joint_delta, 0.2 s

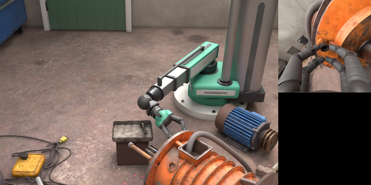R joints -59 104 104 75 -78 45, 236 750 280, -70 67 -26, 64 43 -64, 20, tips 20 -18 146, 18 18 147, -18 7 144, -18 -7 143. Torso joints 13. Camera 349 1907 1184, 6 -86 -51, -100 -6 -1

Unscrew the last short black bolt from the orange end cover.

R499501501500497503507t499497500i500506500m500504500r500498500
